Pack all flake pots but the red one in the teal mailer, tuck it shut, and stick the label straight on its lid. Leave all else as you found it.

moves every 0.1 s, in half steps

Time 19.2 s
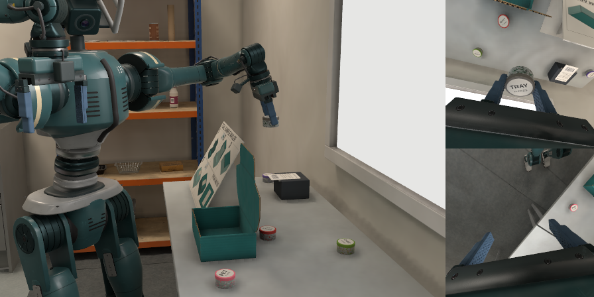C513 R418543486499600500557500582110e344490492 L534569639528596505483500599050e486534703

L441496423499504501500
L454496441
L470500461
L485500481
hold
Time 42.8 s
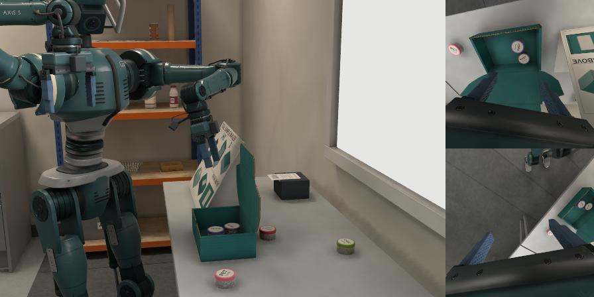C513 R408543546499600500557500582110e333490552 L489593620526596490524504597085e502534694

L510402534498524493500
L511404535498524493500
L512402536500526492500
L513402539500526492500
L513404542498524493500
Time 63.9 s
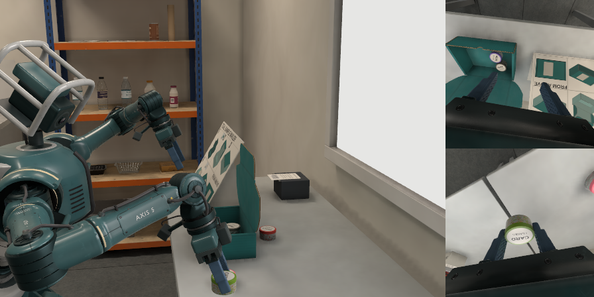C513 R498626489534594499503500600050e419592448 L464601637540591500498501600085e406576699

R499492565500496500500
R499488589500496500500
R499488603500496500500
R498488610500494500500
R498490610501494501500e565480547
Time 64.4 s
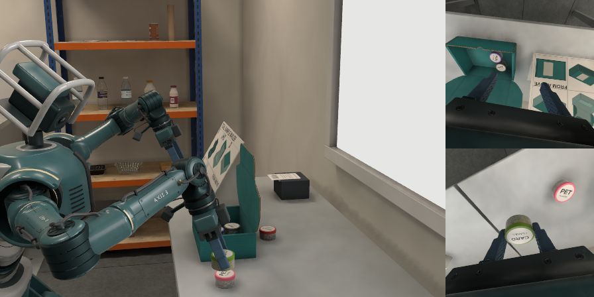C513 R498624509534594500500500600050e432590455 L464601637540592500498501600085e406576699

R499490612501494501500
R502490612500494500500
R502494612500494500500
R503496610501494499500
R503496610501494499500
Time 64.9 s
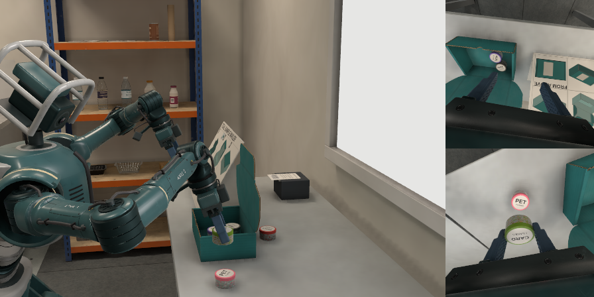C513 R498621541534594502494501600050e450586473 L464601637540592500498500600085e406576699

R505498612e551484583
R506502610501494501500e545484589
R509506610e540490592
R513510609501494499500e533494591
R516516608501494499500
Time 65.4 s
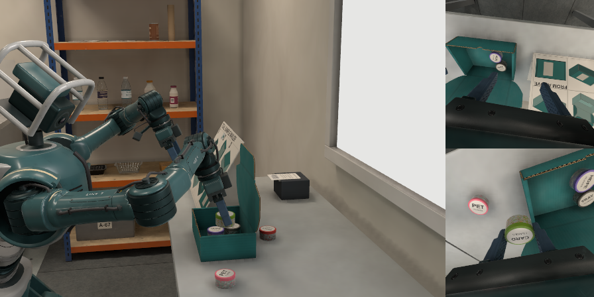C513 R500622571533594503489500599050e462583497 L464601637540592500498500600085e406576699

R518520607501494499500
R520528601500494500500
R521530588
R519526564501496499500
R515518542
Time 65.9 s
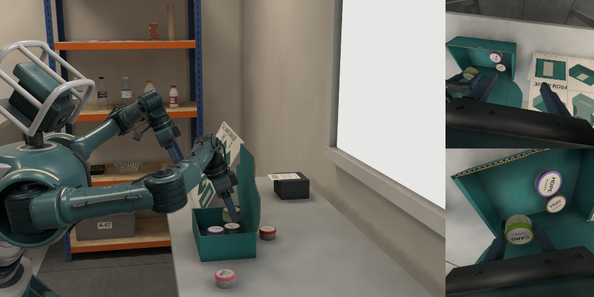C513 R504629596533594505485500599050e465585521 L464601637540592500498501600085e406576699

R509510520
hold
hold
hold
hold
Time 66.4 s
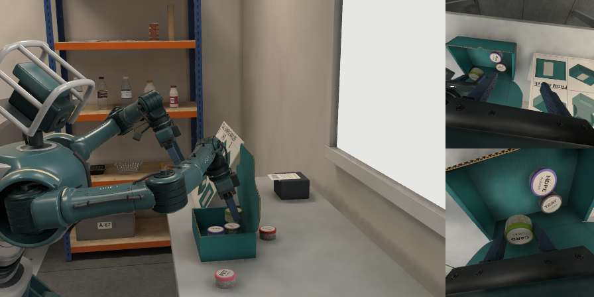C513 R505630598534594506485500599050e465586523 L464601637540591500498501600085e406576699

R501508501
R504520501
R507536504
R509550505
R509558505500498500500e502524504
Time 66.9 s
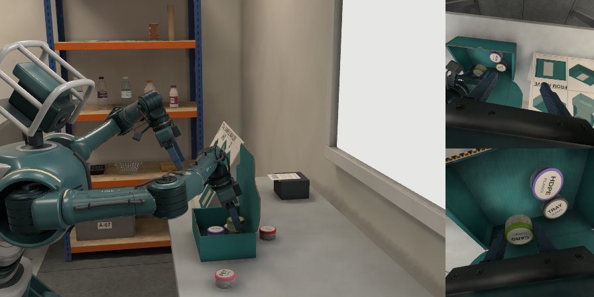C513 R507637599534594505485500599050e465590524 L464601637540592500498501600085e406576699

R507556504e502520507
R506548503
R501540501
R500528500
R500518500500500500516
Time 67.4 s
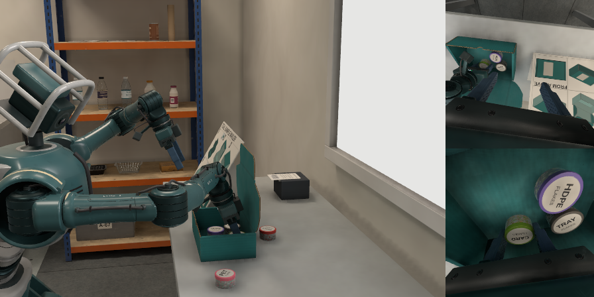C513 R508650599534594506484500599050e466595525 L464601637540591500498501600085e406576699

hold
R500502500
hold
hold
hold
R500488500
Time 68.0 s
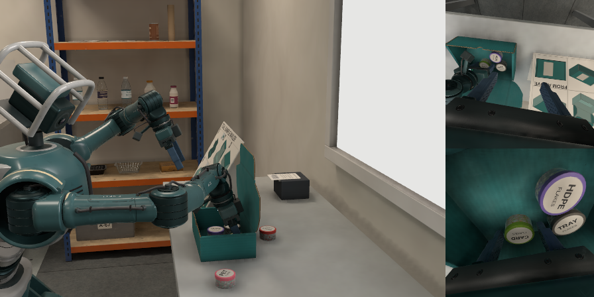C513 R508650599534594506484500599066e466596525 L464601637540592500498501600085e406576699

R499472499
R497450497
R497436492
R496426475
R496428458500500503519e499462463
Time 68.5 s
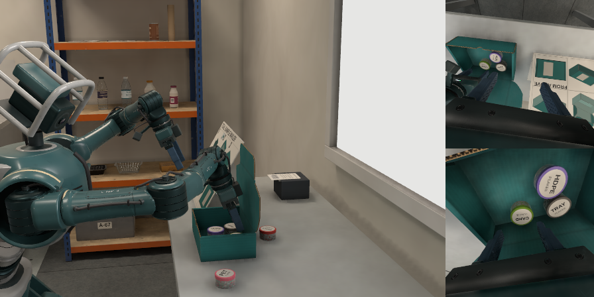C513 R507635596534594506484500599066e466590522 L464601637540592500498501600085e406576699

R497438436e497466442
R496452419500500503500e493476425
R490470408499500504500e489488415
R486480404
R481494403497500503500
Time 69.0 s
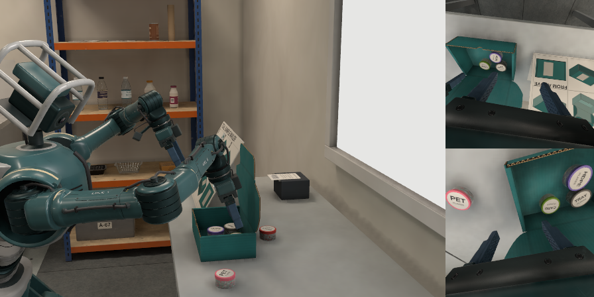C513 R505625573531595505484500599085e463584503 L464601637540592500498501600085e406576699

R480506402499500504500
R477516405499500504500
R474524405
R473530412499500504500e458510419
R475530419e458512431
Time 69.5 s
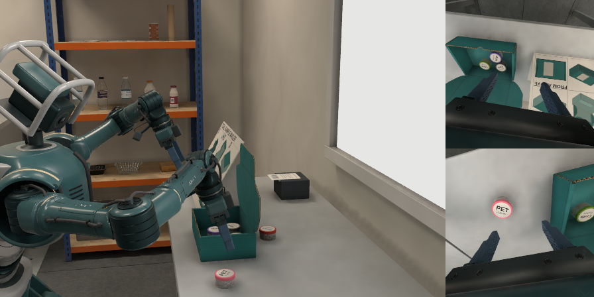C513 R498631548528596505484500599085e454588479 L464601637540592500498501600085e406576699

R481524438e466512449
R487518461499500501500
R494510483
R498504496
hold
hold
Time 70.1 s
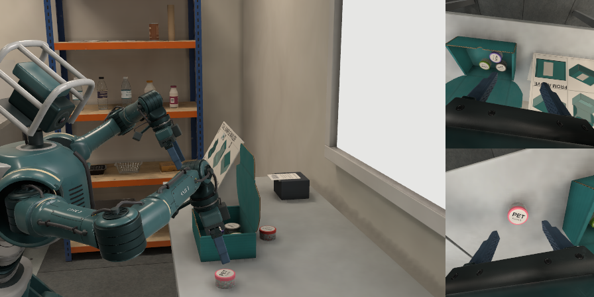C513 R496634541528596505484500599085e449590471 L464601637540592500498501600085e406576699

R503508500
R504518498
R506534500
R507546498
R507550498
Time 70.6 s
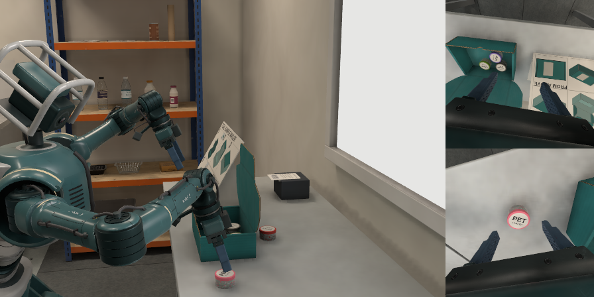C513 R497640541527596505484500599085e449593471 L464601637540592500498501600085e406576699

R506546500
R504542501
R503536500
R501524499
R500514500
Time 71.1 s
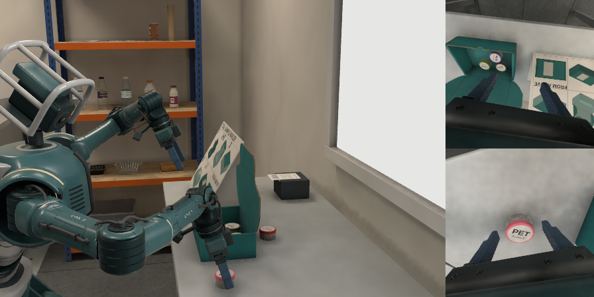C513 R498651541527596505484500599085e449597471 L464601637540592500498501600085e406576699

R500506500
hold
hold
R500500500500500500460
R500500500500500500460
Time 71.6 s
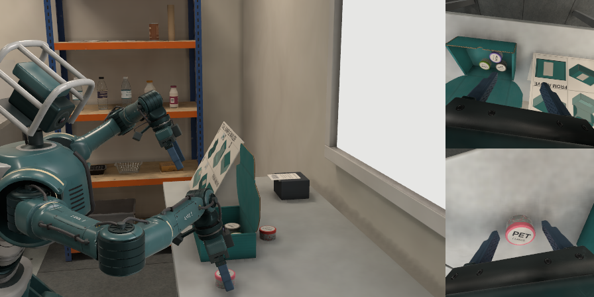C513 R498651541527596505484500599079e449598471 L464601637540592500498501600085e406576699

R500500500500500500460
R500500500500500500467
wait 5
R500500500500500500490
hold
hold
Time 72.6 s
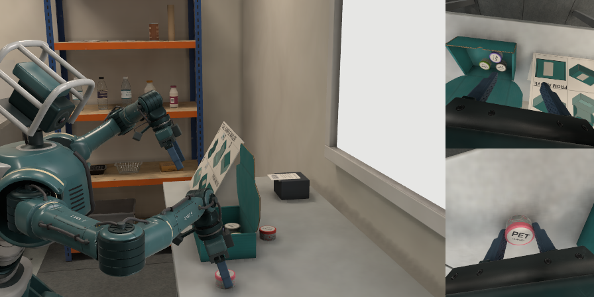C513 R498651541528596505484500599050e449598471 L464601637540592500498501600085e406576699

hold
hold
R499488510
R496474521
R494452541e522474529 Le501500499
R493436557
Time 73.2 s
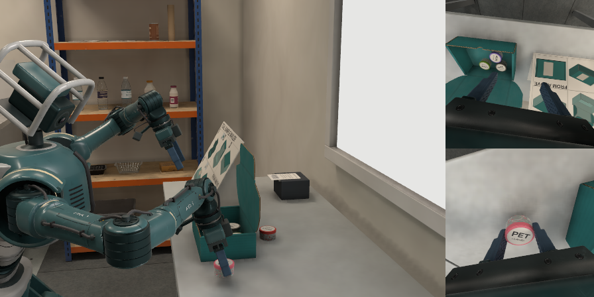C513 R497644547528596505484500599050e451595474 L464601637540592500498500600085e406576699

R492428567
R492428572
R493434578
R493444587
R493464592501500501500e528472584
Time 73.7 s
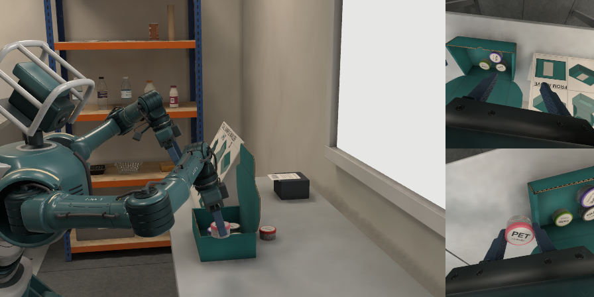C513 R495627568527596504484500599050e460587491 L464601637540592500498500600085e406576699

R495482596
R493504592500500500500
R490518587
R492524567
R496518543
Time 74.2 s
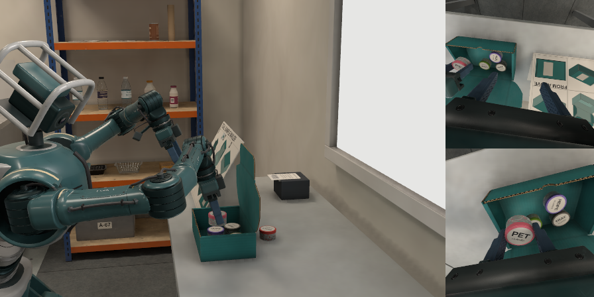C513 R493630589527596504484500599050e465585513 L464601637540592500498501600085e406576699

R498510520
hold
hold
hold
R501510499
R503520500
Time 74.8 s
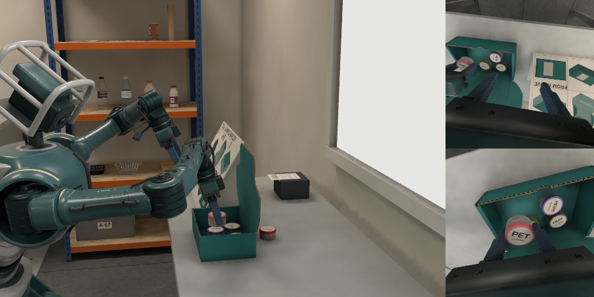C513 R493631591527596504484500599050e465587515 L464601637540591500498501600085e406576699

R506536500
R507548501e501516499
R507556501
R504554501
R503550500
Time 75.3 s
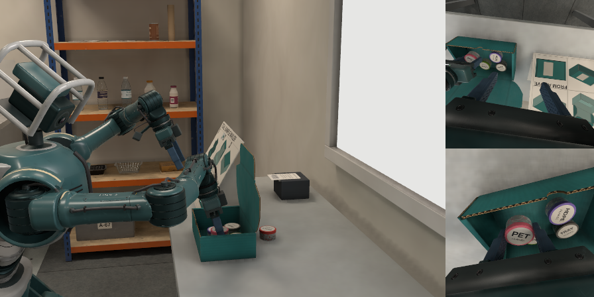C513 R495644591527596504484500599050e466592515 L464601637540592500498501600085e406576699

R501540501
R501528501
R500518500500502500516
hold
R500502500500500500500
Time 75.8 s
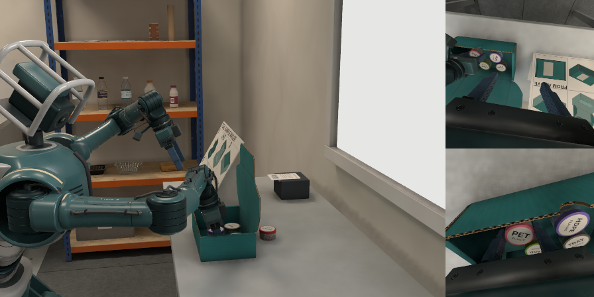C513 R495650591527596504485500599059e466596515 L464601637540592500498501600085e406576699

hold
hold
hold
R500488500 L504498498496498502500
R499472499 L510496495490494502500
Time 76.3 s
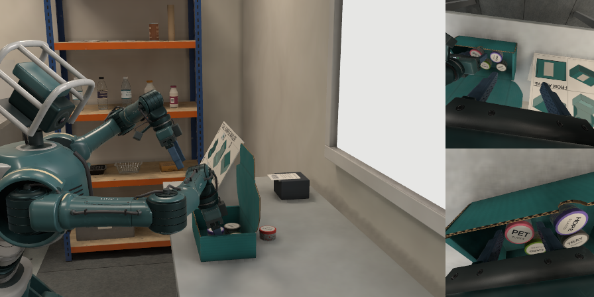C513 R495649591527596504484500599066e466595515 L464601637540592499497503600085e406576699

R496446499 L518494490480490503500
R494430497501500499500 L524494487473488505482
R497422489501500496500 L528492488470486505500
R498428473500500492479e493458472 L529490486469484507500
R503448450501500490500e490468447 L531488485469484507500
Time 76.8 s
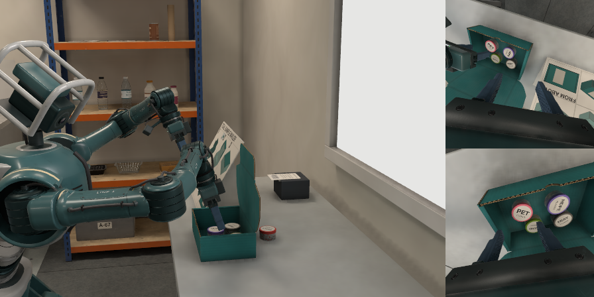C513 R494631587532595505484500599060e465587512 L471599633536591480484527595067e407578698

R506470435502500489500 L532490483468484505500
R508488439501500490500 L532490483468484505500
R507498457 L531488485469484507500
R504500479 L532488486468484508500
R501500493500500500500 L532488486466484507500
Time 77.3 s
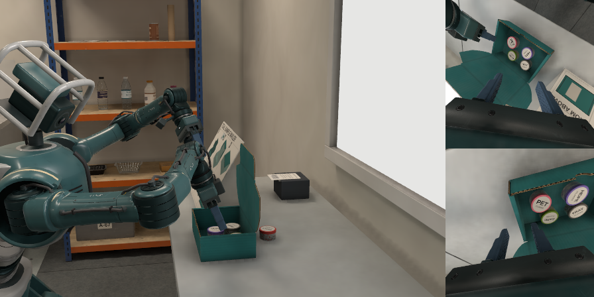C513 R495628576537593506484500599045e462585499 L480596629535585460468551579067e410581698

L532490486468484505500
L531488485468484505500
L532488483468484505500
L532486486468484505500e503508500
L532486486469484507500
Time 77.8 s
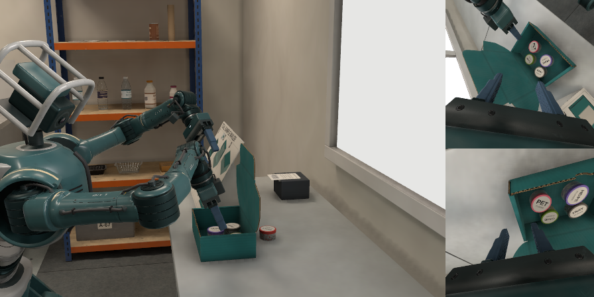C513 R495628576537593506484500599045e462585498 L488592625538572442454569555067e411585697

L532486489469484507500
R500502500 L534486488468484505500
L534486488468484505500
L532486486468484505500
L532486486468484505500
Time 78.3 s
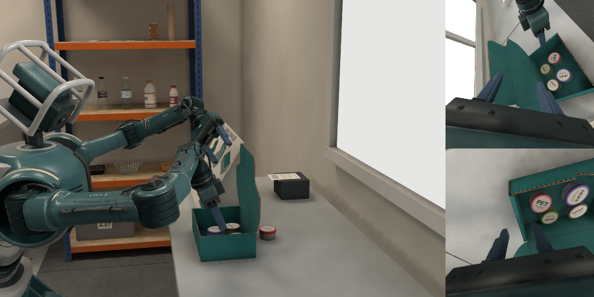C513 R495628576537593506484500599045e462585499 L497589622544555429443578525067e413588697

L534486488468484508500
L534484490468484508500
L532486489469484507500
L529488492472484504500
L522490494479488502500
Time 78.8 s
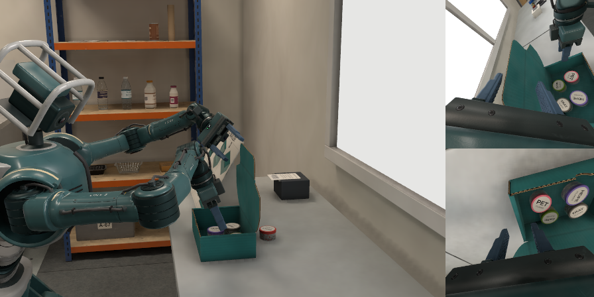C513 R495628576537593506484500599045e462585499 L506585619552537423437577495067e415593696

L514492494484494502500
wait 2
L500500500
hold
R500502500
R500510500 L500500500
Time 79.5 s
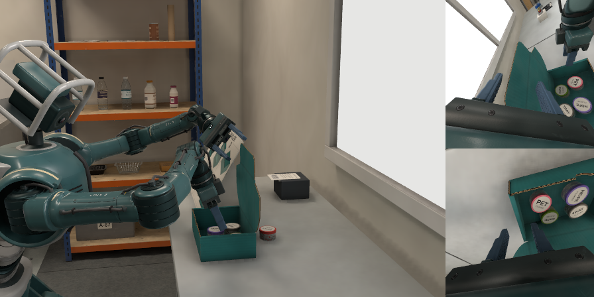C513 R495629576537593506484500599045e462585498 L507584618553534422436577490067e416594695

R500520500
R500534500
R501544501500502500500
R501546501
R501540501
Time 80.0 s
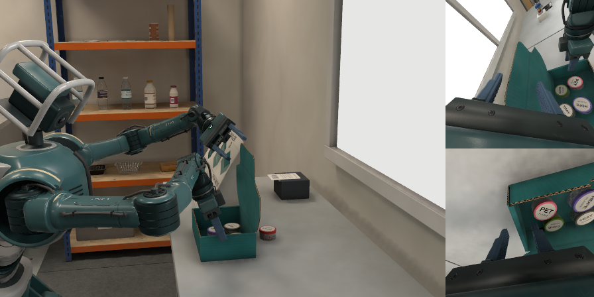C513 R496638576537593506485500599045e463590498 L507584618553534422436577490067e416594695

R500528500
R500518500
hold
hold
hold
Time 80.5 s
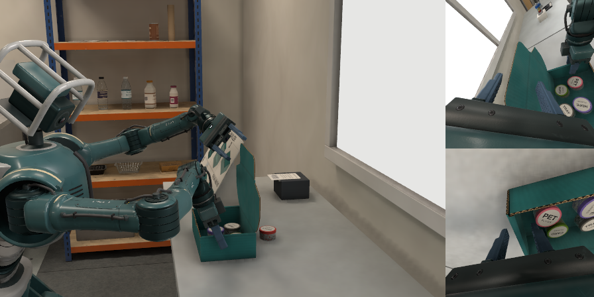C513 R496642576537593506485500599045e463592498 L507584618553534422437577490067e416594695

R500500500500500500463
hold
hold
hold
hold
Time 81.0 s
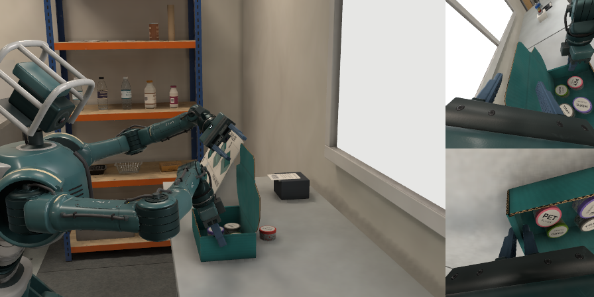C513 R496642576537593506485500599010e463592498 L507584618553534422436577490067e416594695

hold
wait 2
R500500497500500500497
R501500493
R502500483
R503500476
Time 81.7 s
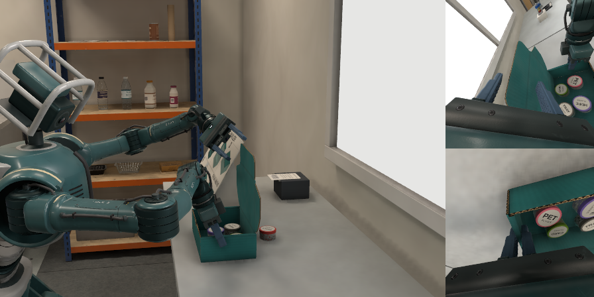C513 R496642574537593506485500599009e463593497 L507584618553534422436577490067e416594695

R503500473e491494472
R505500472 Le500496500
R505500474
R504500481 L500498500500498500500
R501500490
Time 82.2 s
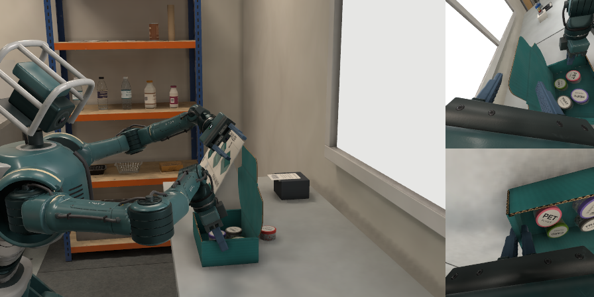C513 R497642568537593506485500599009e460592491 L507584618553534422436577490067e416593695

hold
hold
hold
L505502494
L509506487500502500500
L515510475
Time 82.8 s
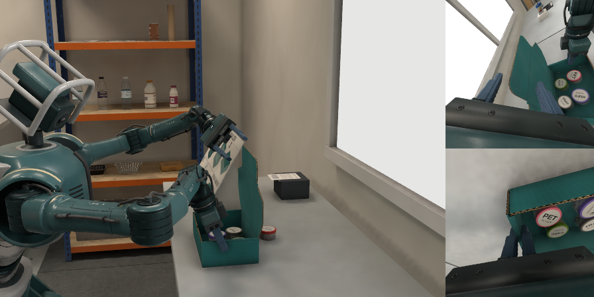C513 R497642567537593506485500599009e460592491 L508585617553534422436577490067e417593694

L522512468499502501500
L524512465
L523512467501500501478
L519510471501500501500
L516508477
